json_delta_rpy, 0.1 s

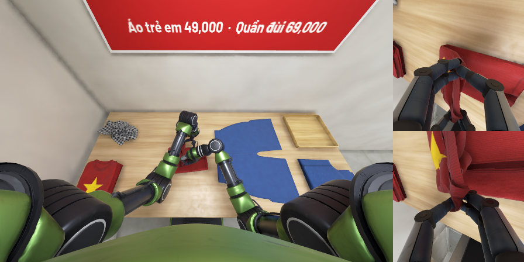R 370 64 915, -6 46 -88, 12 -88 -47, 0, tips 0 -8 145, 12 4 147, -12 2 147. L 507 83 921, -6 46 -88, 12 -88 -47, 0, tips 0 5 141, 12 -6 145, -12 -5 144. Base. Head 0 57. Camera 103 0 1678, 54 0 -84, 0 -100 0

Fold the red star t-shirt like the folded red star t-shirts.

{"right": {"position": {"x": 1.3, "y": -8.4, "z": -6.0}, "rotation": {"roll": 1.8, "pitch": 0.3, "yaw": 0.0}}, "left": {"position": {"x": 1.9, "y": -8.5, "z": -6.9}, "rotation": {"roll": 1.4, "pitch": 0.2, "yaw": 0.0}}}
